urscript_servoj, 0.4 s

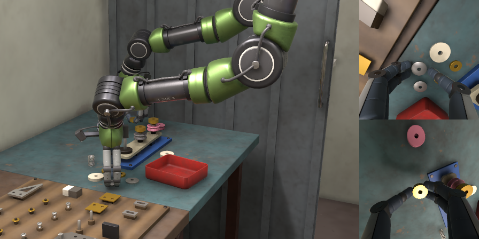R joints -9 30 45 -17 -49 -147, 649 -146 58, -16 5 -99, -95 28 17, 19, tips 0 -18 144, 12 17 145, -12 18 145. L joints 6 7 71 40 -64 102, 528 204 21, 0 0 -100, 52 -85 0, 34, tips 0 26 146, 12 -25 146, -12 -25 147. Torso joints 829. Base. Camera -99 1277 560, 37 -88 -30, -92 -39 2
servoj([-0.1541, 0.5238, 0.7898, -0.2887, -0.8475, -2.5626]) # right
rq_move(217) # right
set_thumb([0.000, -0.018, 0.144]) # right
set_index([0.012, 0.017, 0.145]) # right
set_middle([-0.012, 0.018, 0.145]) # right
servoj([0.1040, 0.1226, 1.2389, 0.6966, -1.1256, 1.7801]) # left
rq_move(187) # left
set_thumb([0.000, 0.026, 0.146]) # left
set_index([0.012, -0.025, 0.146]) # left
set_middle([-0.012, -0.025, 0.147]) # left
set_torso([0.829])
set_base([0.000, 0.000, 0.0000])

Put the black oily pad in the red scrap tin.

rq_move(248) # right
set_thumb([0.000, 0.008, 0.131]) # right
set_index([0.012, -0.003, 0.136]) # right
set_middle([-0.012, -0.006, 0.133]) # right
servoj([0.0406, 0.0942, 1.4825, 0.6300, -1.2567, 1.9764]) # left
rq_move(179) # left
set_thumb([0.000, 0.029, 0.146]) # left
set_index([0.012, -0.028, 0.146]) # left
set_middle([-0.012, -0.028, 0.147]) # left
set_base([0.000, 0.000, 0.0003])
